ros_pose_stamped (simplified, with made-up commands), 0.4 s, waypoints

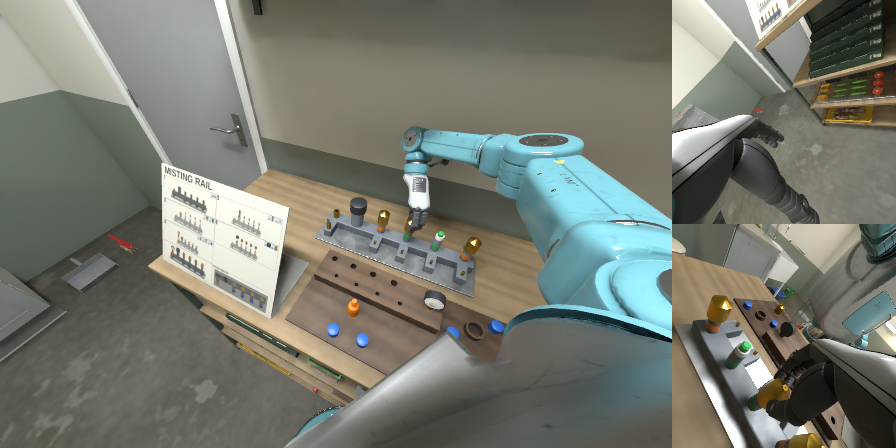R 408 -466 972, 0 -1 -100, -81 59 -1, 26, tips 15 26 124, 24 67 125, 7 67 125. L 150 400 754, 0 0 -100, -100 0 0, 96, tips 15 12 123, 21 -106 124, 4 -106 125. Base. Head -30 46. Camera 116 -40 1435, 61 -35 -71, -50 -87 0
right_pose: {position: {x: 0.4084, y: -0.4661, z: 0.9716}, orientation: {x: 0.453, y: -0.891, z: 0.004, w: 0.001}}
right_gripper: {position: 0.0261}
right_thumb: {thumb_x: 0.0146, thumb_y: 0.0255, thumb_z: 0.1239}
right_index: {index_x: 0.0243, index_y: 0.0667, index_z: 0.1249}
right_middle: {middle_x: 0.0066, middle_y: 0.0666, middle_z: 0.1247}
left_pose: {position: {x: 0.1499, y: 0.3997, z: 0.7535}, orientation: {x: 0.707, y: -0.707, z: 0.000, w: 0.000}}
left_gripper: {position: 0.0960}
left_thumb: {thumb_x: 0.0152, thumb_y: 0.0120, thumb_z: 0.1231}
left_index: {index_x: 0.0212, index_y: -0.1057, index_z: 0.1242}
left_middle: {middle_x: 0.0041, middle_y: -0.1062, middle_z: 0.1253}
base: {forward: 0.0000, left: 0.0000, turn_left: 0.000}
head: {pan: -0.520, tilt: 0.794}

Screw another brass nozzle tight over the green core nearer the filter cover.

right_pose: {position: {x: 0.4077, y: -0.4670, z: 0.9717}, orientation: {x: 0.003, y: -1.000, z: -0.001, w: -0.001}}
right_gripper: {position: 0.0111}
right_thumb: {thumb_x: 0.0174, thumb_y: 0.0477, thumb_z: 0.1169}
right_index: {index_x: 0.0222, index_y: 0.0568, index_z: 0.1218}
right_middle: {middle_x: 0.0055, middle_y: 0.0557, middle_z: 0.1209}
left_pose: {position: {x: 0.1497, y: 0.3996, z: 0.7536}, orientation: {x: 0.707, y: -0.707, z: 0.000, w: 0.000}}
base: {forward: -0.0002, left: -0.0001, turn_left: 0.000}
